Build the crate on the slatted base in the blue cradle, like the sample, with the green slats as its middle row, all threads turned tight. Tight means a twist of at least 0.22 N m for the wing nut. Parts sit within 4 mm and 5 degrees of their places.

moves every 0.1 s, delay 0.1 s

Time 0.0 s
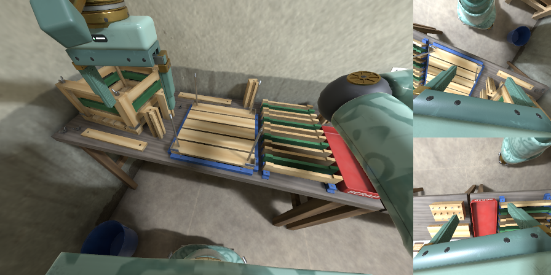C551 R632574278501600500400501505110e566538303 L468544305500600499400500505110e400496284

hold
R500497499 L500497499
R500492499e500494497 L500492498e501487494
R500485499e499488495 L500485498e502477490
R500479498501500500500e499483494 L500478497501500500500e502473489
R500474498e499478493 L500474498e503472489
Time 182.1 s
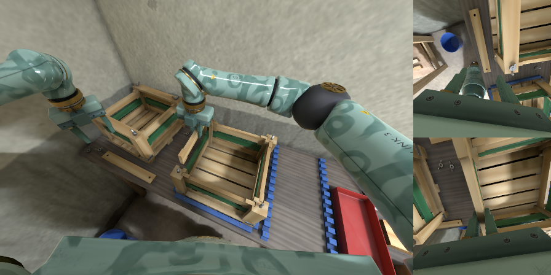C551 R491602336501600501592500461012e556546306 L410592326499600499579501561066e369538267

R500508500
R500503500500501500500
hold
R501500499500500500500
hold
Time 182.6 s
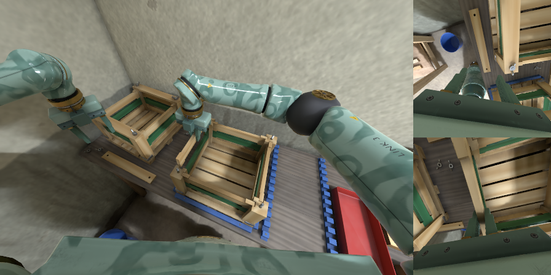C551 R490605336500600501591500460012e556548305 L410592326499600499579501561066e369538267

hold
R500499500
hold
hold
R500504499
R500509499
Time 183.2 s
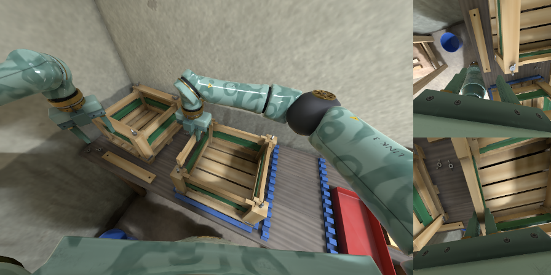C551 R490606336500600501592500460012e556548305 L410592326499600499579501561066e369538267

R500511499
R500510499
R500506499
hold
hold
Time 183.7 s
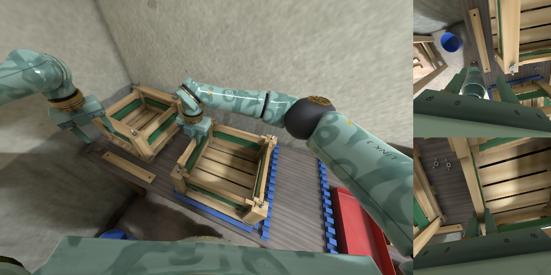C551 R490610336500600501592500460012e555551305 L410592326499600499579501561066e369538267

hold
R500507500
R501514500
R501517500
R500518500
R500515499
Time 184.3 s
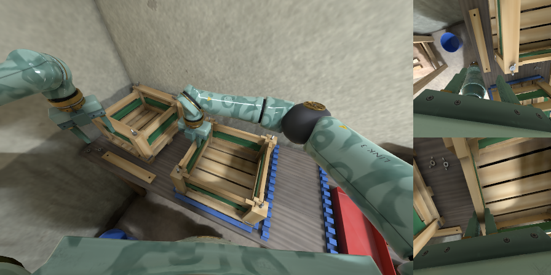C551 R490618336500600501592500460012e555555304 L410592326499600499579501561066e369538267

R500510499
hold
R500501500500500500514
hold
hold
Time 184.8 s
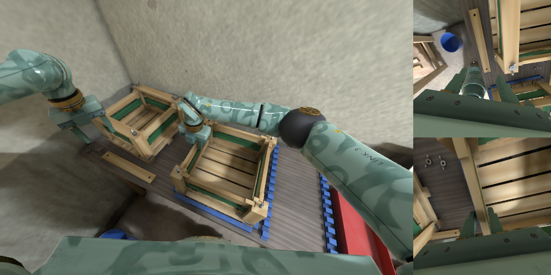C551 R490621336500600501592500460026e554557303 L410592326499600499579501561066e369538267

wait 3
R501490500 L498506500500497500500
R502481499 L496515501500494500500
R506475498 L494526503500490500500
R513472497500499500500 L491534504500486500500
R529478495e530490502 L490540504500484500500
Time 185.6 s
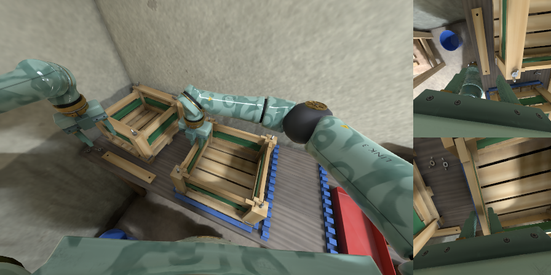C551 R492612336500600501592501460026e559551305 L408600327499600499571501570066e369541267

R543485493499498499500e543495499 L489543505501483500503
R550490491499498500500e549495496 L490544505501483500500
R552491491500498500500e551494492 L490545504501484500500
R552491491 L492547503501489500500
R553492491499499499500 L496548501501495500500
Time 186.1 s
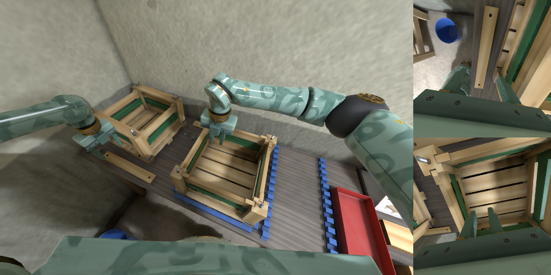C551 R517604332500600502593501463026e586548301 L402625329500600499547501588069e371549269

R553492491499498499500 L499547500500498500500
R553491491499498500500 L500543500
R554491490499498500500 L500533500
R553491490 L501521500
R553491490500498499500 L501510500
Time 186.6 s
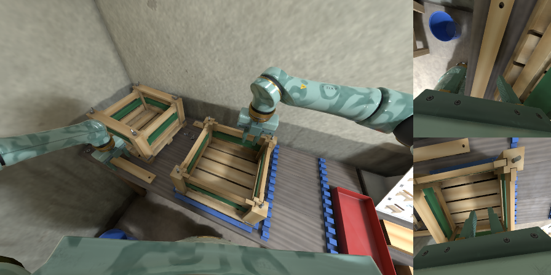C551 R545600327500600501594501466026e610543288 L401647329500600498544501590069e375557273

R553491491 L500502500
R552492491499498500500
R553491491499498500500
R553491491500498500500
R552491491500498500500
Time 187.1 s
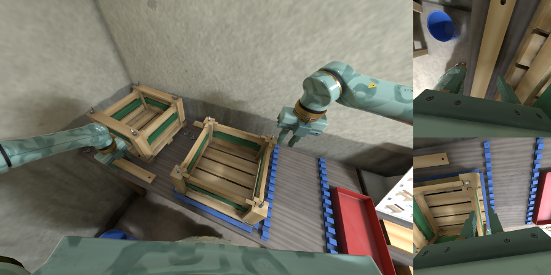C551 R574595322500600501595501469026e628539269 L401649330500600499544501590069e375558273

R550491491500498499500
R546492492
R535494494
R524496495499499500500
R512498498
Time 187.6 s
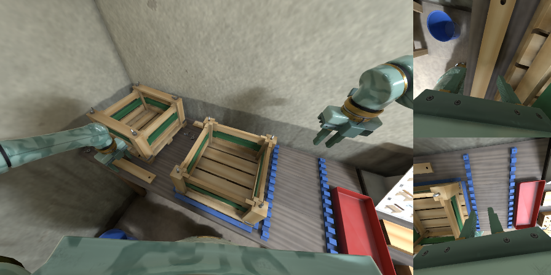C551 R598591317500600501596501472026e635537254 L401649330500600499544501590069e375558273

hold
hold
hold
hold
L500505500
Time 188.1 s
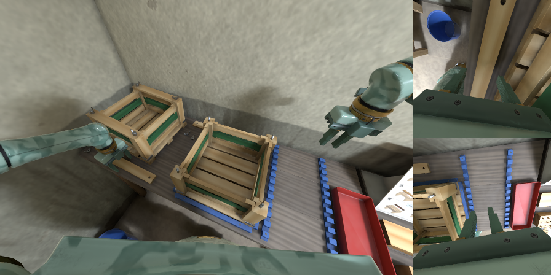C551 R600590317500600501596500472026e635537254 L401649330500600499544501590069e375558273

L500511500
L499515499e504504504
L500517499
L500514500
L500510500
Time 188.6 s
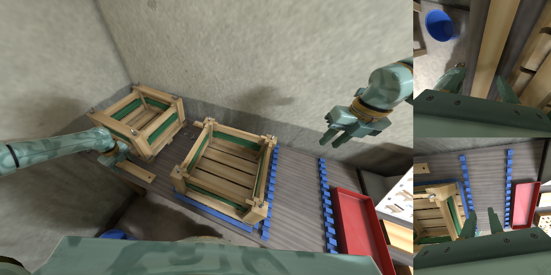C551 R600590317500600501596500472026e635537254 L401656329500600499544501590069e377561275

L500505500
hold
hold
L500499500501500500460
L500499500501500500460
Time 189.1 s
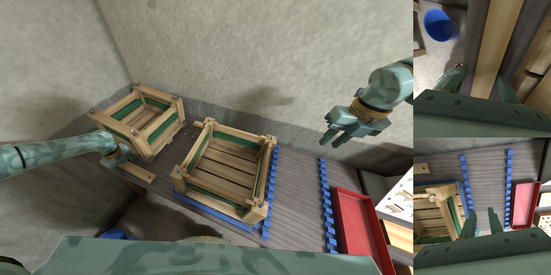C551 R600591317500600501596500472026e635537254 L401658330500600499544501590069e378561276

L500499499500500500460
L500500499500500500490
L500500500500500500490
L500500500500500500490
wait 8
L500492500
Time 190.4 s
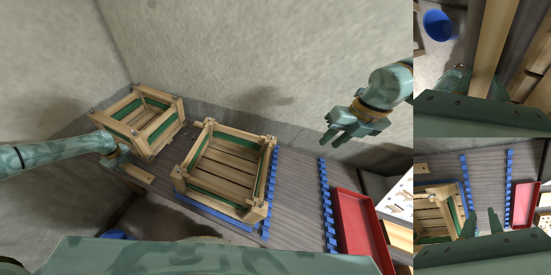C551 R600591317500600501596500472026e635537254 L401658330500600500544500590043e378561275

L500482500
R500499499 L500468500
L500456499
L500449499
L501447499
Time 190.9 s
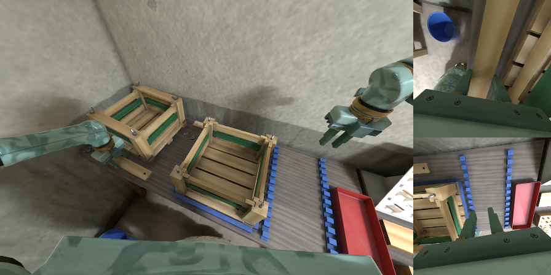C551 R600590317500600501596500472026e635537254 L401639330499600500544500590043e373553271

L504447499499502500500
L509448499499504500500
L514449500499507500500
L519451501499510500500e501484505
L525453501500512500500e504484510
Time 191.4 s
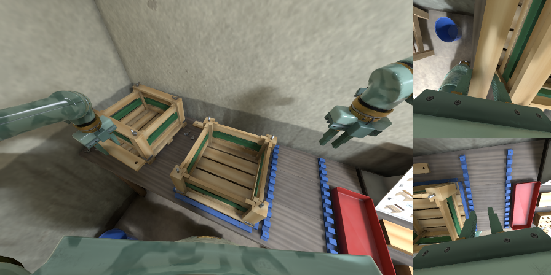C551 R600591317500600501596500472026e635537254 L407611330499600500553501585043e370544269

L530459501500514500500
L538471501499519500500
L547485503499523500500
L552494503500525500500
L553498503500526500500
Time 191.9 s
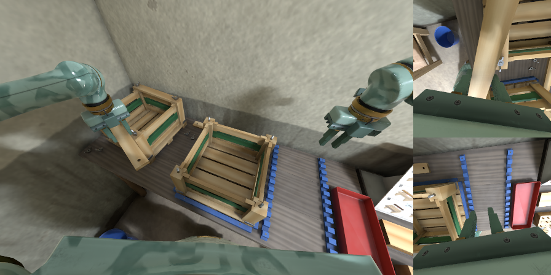C551 R600591317500600501596500472026e635537254 L429599331499600499581501559043e378541281

L553500502500526500500
L553500502500526499500
L553501503500526499500
L553502503500526499500
L552502503501526500500
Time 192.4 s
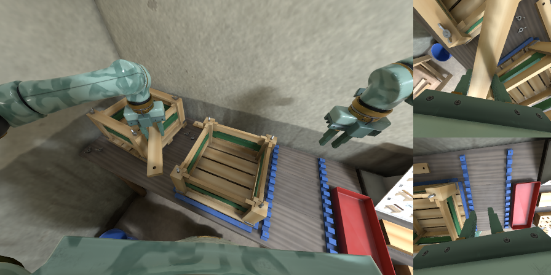C551 R600591317500600501596500472026e635537254 L458599333499600499599501512043e396544299

L552502502501526500500
L551502502500525499500
L549503503500524499500
L539506502501519500500
L528508501501513500500
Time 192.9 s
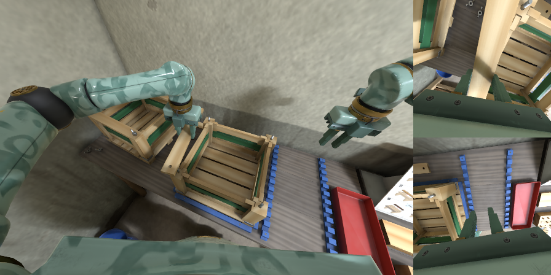C551 R600591317500600501596500472026e635537254 L485602334498600500594501467043e418548309

L514507501500507499500
L505506500500503499500
hold
L501500500
L500499500500500500500
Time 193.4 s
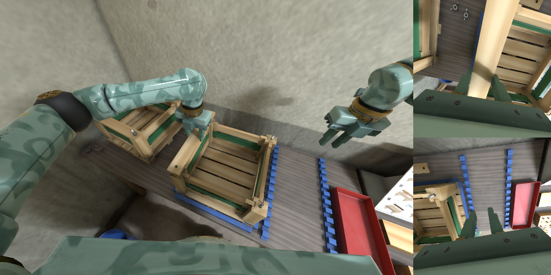C551 R600591317500600501596500472026e635537254 L489604335499600500592501460043e422551310

hold
hold
hold
hold
L501504500
L501509500
